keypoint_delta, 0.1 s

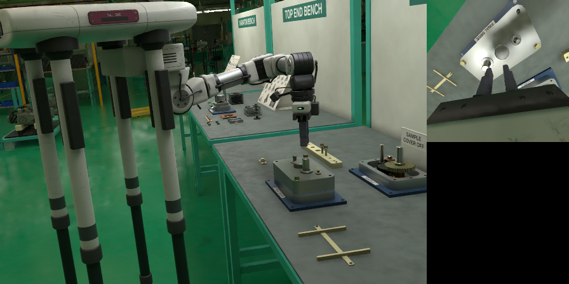R 240 326 1271, 0 100 -1, 30 1 95, 23. Base. Camera 1309, -2 23 97, 100 9 0

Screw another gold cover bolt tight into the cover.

R521509548518500497482499509 B500500500
